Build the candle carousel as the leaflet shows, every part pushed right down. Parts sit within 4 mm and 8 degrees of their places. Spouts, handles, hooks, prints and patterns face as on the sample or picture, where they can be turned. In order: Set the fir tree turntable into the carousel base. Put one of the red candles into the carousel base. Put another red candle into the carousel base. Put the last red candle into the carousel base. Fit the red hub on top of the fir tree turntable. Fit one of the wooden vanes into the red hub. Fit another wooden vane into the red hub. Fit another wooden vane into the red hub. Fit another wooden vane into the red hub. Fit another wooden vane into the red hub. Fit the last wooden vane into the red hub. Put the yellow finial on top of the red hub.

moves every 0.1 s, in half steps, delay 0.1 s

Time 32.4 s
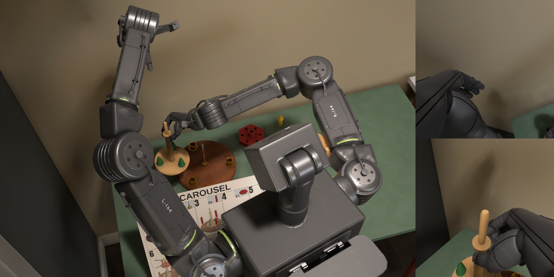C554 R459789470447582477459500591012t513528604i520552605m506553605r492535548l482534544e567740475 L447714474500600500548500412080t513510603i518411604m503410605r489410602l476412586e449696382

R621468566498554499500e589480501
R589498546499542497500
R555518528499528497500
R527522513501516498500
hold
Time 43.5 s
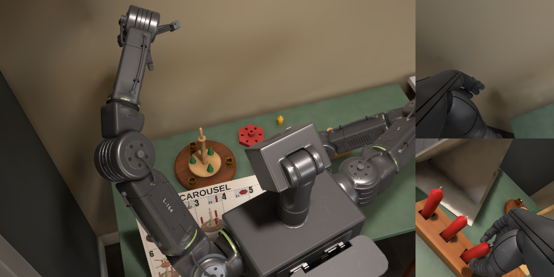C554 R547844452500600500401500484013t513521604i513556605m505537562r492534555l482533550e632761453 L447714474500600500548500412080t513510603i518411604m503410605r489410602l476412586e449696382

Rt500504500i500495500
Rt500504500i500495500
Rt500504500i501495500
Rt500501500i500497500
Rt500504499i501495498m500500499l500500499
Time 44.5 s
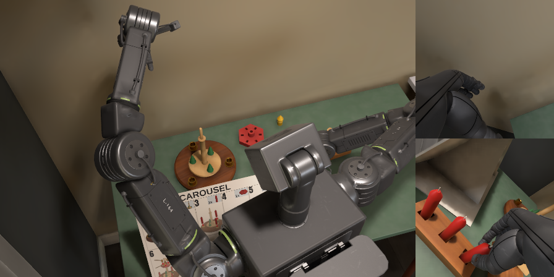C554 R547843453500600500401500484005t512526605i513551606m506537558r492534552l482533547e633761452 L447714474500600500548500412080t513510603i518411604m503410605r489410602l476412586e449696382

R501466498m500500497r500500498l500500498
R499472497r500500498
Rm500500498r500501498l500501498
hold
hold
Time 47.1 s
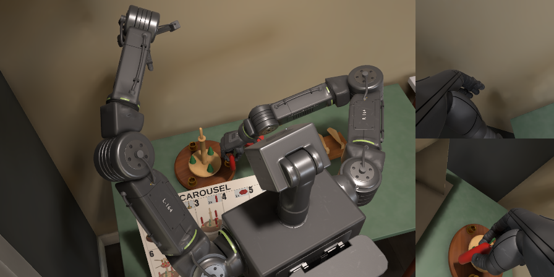C554 R494813460501600500400501507005t513526604i513550605m506538553r492536547l482535543e585755476 L447714474500600500548500412080t513510603i518411604m503410605r489410602l476412586e449696382

R347552517501518503500
R377574512502516501500
R411588508504512502500
R449582506504508502500
R476566503
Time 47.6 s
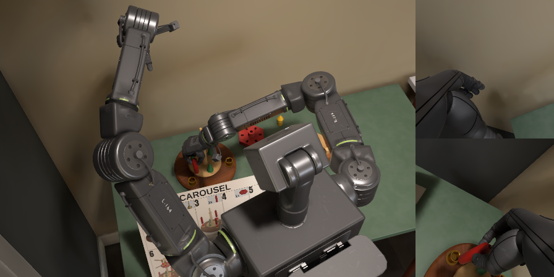C554 R468824462501600499401501517005t513526604i513550605m506538553r492536547l482535543e562763475 L447714474500600500548500412080t513510603i518411604m503410605r489410602l476412586e449696382

R492542502
R500522500502502501500
hold
R501502498
hold
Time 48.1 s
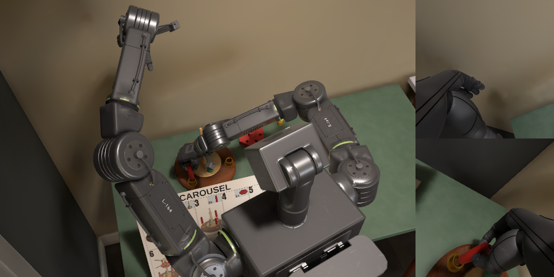C554 R466831463500600500402500519005t513526604i513550605m506538553r492536547l482535543e560767474 L447714474500600500548500412080t513510603i518411604m503410605r489410602l476412586e449696382

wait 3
R503498499
hold
hold
R503504499
R503508499501500503500
R503512499
R504512497
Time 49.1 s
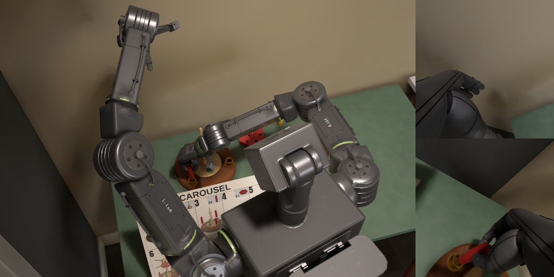C554 R466832463500600501402499519005t513526604i513550605m506538553r492536547l482535543e560768474 L447714474500600500548500412080t513510603i518411604m503410605r489410602l476412586e449696382

R502514496
R501514498
R501514498
R501514498
hold
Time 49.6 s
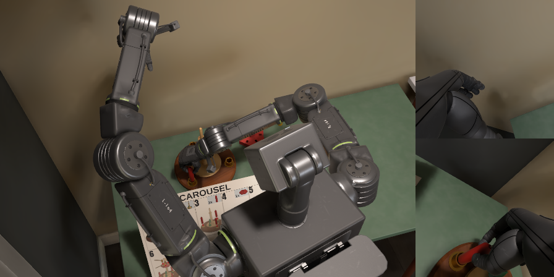C554 R467835463499600501402499519005t513526604i513550605m506538553r492536547l482535543e560770474 L447714474500600500548500412080t513510603i518411604m503410605r489410602l476412586e449696382

hold
hold
hold
R501508498t502521492i504478490
R501514498t504530487i506470484
R501520498t504530486i506470483
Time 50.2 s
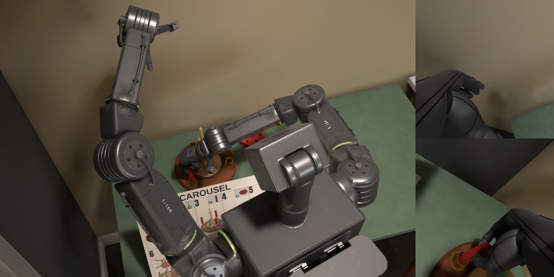C554 R466837463499600501402499519004t513527604i514550605m506538553r492536547l482535543e560771473 L447714474500600500548500412080t513510603i518411604m503410605r489410602l476412586e449696382

R501524498e493510496
R501526498t504530485i506470483e493510496
R500524500
R502520501
hold
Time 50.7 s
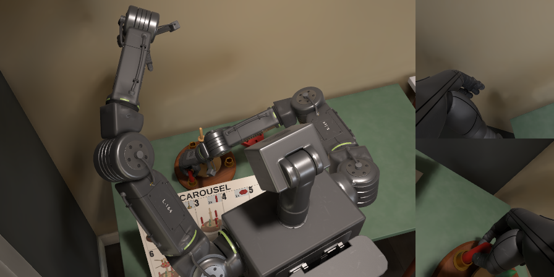C554 R466840463499600501402499519004t513527604i513550605m506538553r492536547l482535543e559772473 L447714474500600500548500412080t513510603i518411604m503410605r489410602l476412586e449696382

hold
hold
R502506501t503523491i504477489
R503500499t501508498i501492498
R503500499t500499500i500501500
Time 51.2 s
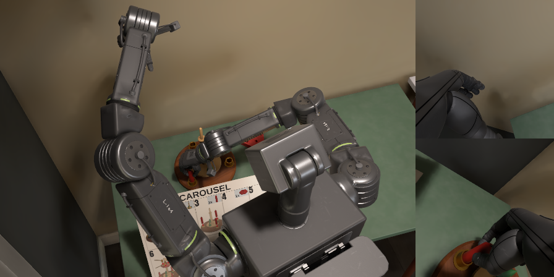C554 R466840463499600501402499519005t513527604i514550605m506538553r492536547l482535543e559772473 L447714474500600500548500412080t513510603i518411604m503410605r489410602l476412586e449696383

R503500499t500499500i499501500
Rt500499500i500502500
Rt500498500i500502500
Rt500496500i500505500m500500501r500499501l500500501
Rm500500503r500500503l500499503
